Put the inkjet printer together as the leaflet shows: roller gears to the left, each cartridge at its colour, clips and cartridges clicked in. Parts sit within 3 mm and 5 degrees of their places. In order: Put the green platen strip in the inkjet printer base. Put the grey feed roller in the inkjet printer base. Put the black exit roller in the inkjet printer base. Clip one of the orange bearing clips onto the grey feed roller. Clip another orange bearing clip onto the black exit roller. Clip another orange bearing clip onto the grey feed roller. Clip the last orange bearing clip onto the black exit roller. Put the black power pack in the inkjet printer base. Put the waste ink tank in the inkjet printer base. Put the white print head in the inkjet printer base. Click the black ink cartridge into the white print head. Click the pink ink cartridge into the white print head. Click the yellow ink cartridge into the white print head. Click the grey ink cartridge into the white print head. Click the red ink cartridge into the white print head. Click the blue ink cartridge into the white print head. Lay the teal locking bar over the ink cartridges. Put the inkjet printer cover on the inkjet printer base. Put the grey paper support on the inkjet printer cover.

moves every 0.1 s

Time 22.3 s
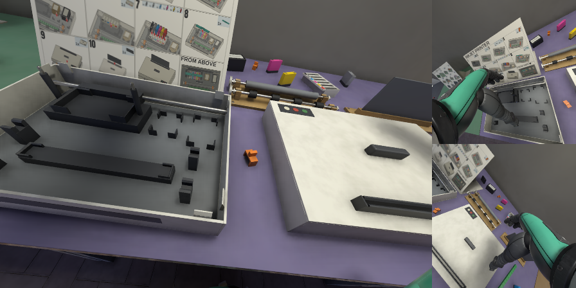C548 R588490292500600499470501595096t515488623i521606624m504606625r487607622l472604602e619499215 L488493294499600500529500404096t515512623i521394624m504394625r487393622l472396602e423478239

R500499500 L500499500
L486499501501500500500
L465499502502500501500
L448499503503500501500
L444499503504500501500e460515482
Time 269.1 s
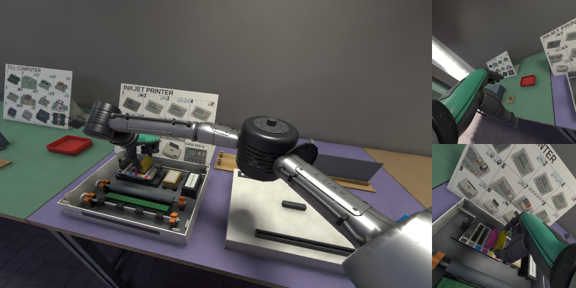C534 R443590348499600500521500598029t514516624i515575625m506545563r490543556l478542551e523540306 L369518301488594532530534411096t515512623i521394624m504394625r487393622l472396602e374543208

R500503500
hold
hold
R500503500
R500506500t502530493i504470491
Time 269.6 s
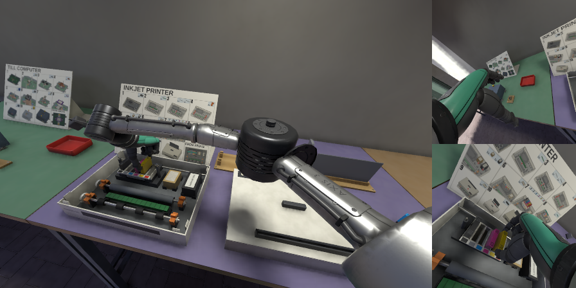C534 R443591348499600500521500598029t514516624i515575625m506545563r490543556l478542551e523541306 L369518301488594532530534411096t515512623i521394624m504394625r487393622l472396602e374543208

R501508500499500500500t504539488i506462486
R501510500498500500500t504540487i506461485
R500511501497500500500t504541487i507460485
R500511500497500500500e499503499
R501514500497500500500
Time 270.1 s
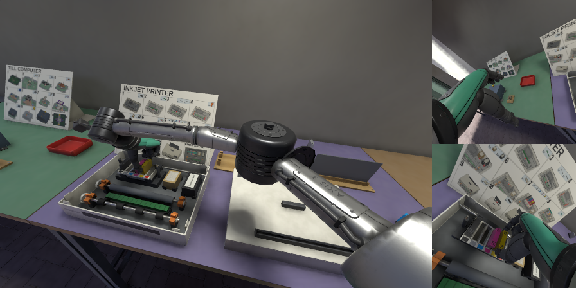C534 R443593349498600497521503598028t514517624i515575625m506545563r490543556l478542551e522542307 L369518301488594532530534411096t515512623i521394624m504394625r487393622l472396602e374544208

R501516501497500500500
hold
R501510500499500499500
R500504500502500499500
R500499499504500499500t504531492i504469491
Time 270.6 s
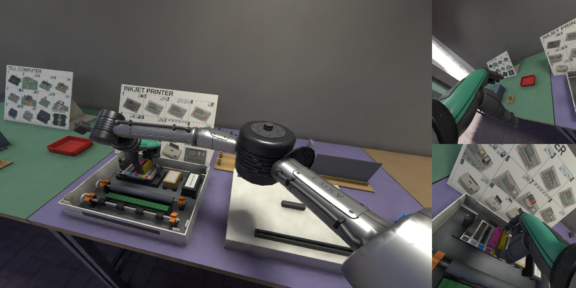C534 R443594349499600498521502598028t514517624i515575625m506545563r490543556l478542551e522542306 L369519301488594532530534411096t515512623i521394624m504394625r487393622l472396602e374544208

R500498499t501511498i501489498
Rt500499500i499500500
Rt500499500i500501500
Rt500498500i500501500
Rt500498500i500502500
Rt500494500i500505500m500500502r500499501l500499501
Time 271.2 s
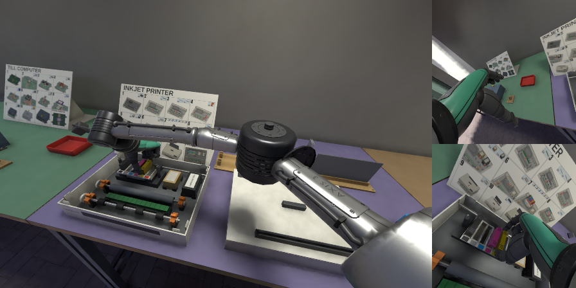C534 R443594348499600500521501598032t514514624i515578625m506545563r490543556l478542551e523542306 L369518301488594532530534411096t515512623i521394624m504394625r487393622l472396602e374543208

Rt501495500i500507500m500499505r500499502l500500503
Rt501498500i500504500m500498507r500498506l500499504
Rt501501500i500501500m500499508r500499504l501497504
Ri500499500m500500506r500497504l501498505
Rr500498503
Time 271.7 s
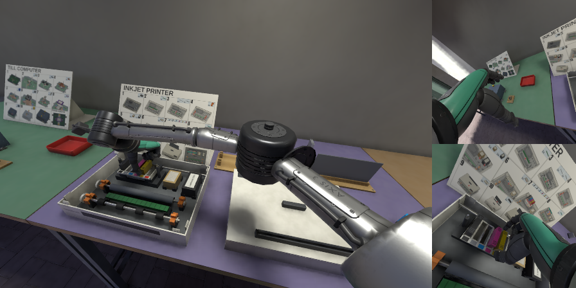C534 R443594348499600500521501598038t515510624i515583625m506543572r490540561l478539556e523542306 L369518301488594532530534411096t515512623i521394624m504394625r487393622l472396602e374543208

Rm500500502r500499503
Rl500500502
hold
R501497500r500501501
R501488500r500501501l501500500
R504478500r500501501
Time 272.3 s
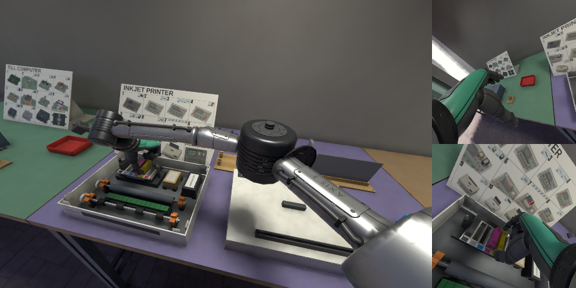C534 R443593348499600500521501598037t515511624i515583625m506543574r490540565l478539560e523541306 L369519301488594532530534411096t515512623i521394624m504394625r487393622l472396602e374543208

R520474499r500500501
R538476497t500497500i500503500r500500501e540489514
R552483497t500496500i500505500e553492515
R557490497t500496500e557497511
R559495497e559501506
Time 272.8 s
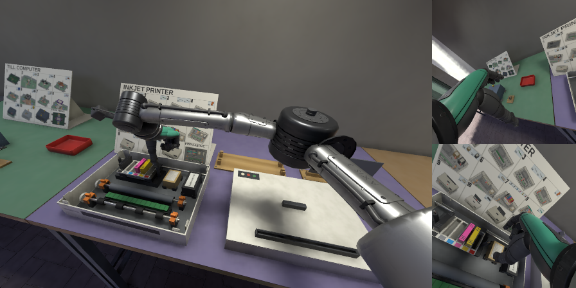C534 R460583347498600501521500598042t515508624i515586626m506543574r490540566l479539559e543537312 L369518300488594532530534411096t515512623i521394624m504394625r487393622l472396602e374543208

R559498496e559501501
R559500496e559502496
R559500496e557502492
R559500497e557502487
R559500497e555503483
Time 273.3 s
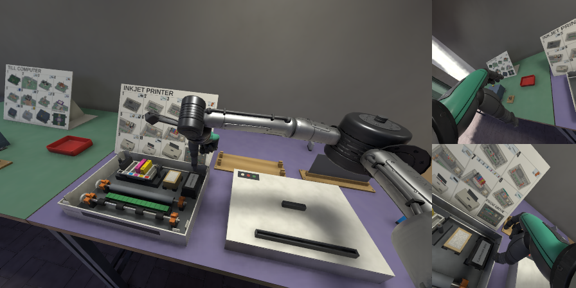C534 R490582345498600501521500598044t515507624i515587625m506543574r490540566l479539559e573538309 L369519301488594532530534411096t515512623i521394624m504394625r487393622l472396602e374544208

R559499497e556502477
R556500496e551502474
R545499497
R532500498
R517500499
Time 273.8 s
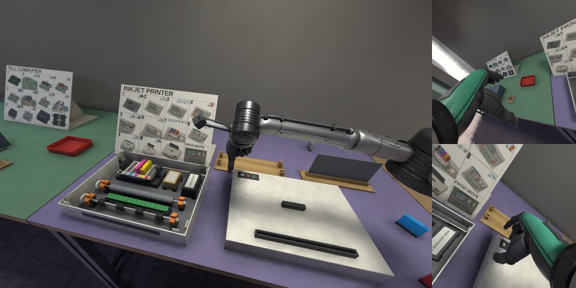C534 R516583344498600500521500598044t515507624i515587625m506543574r490540566l479539559e596538298 L369519301488594532530534411096t515512623i521394624m504394625r487393622l472396602e374544208

hold
hold
hold
B500500501
B499496510
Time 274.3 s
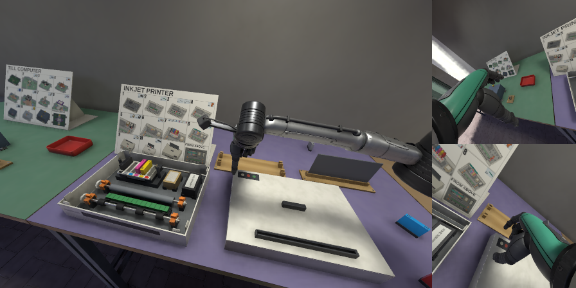C534 R519583344499600500521500598044t515507624i515587625m506543574r490540566l479539559e597539297 L369519301488594532531534411096t515512623i521394624m504394625r487393622l472396602e374544207

B499489526
B499482544
B498477557
B498475562
B498476560
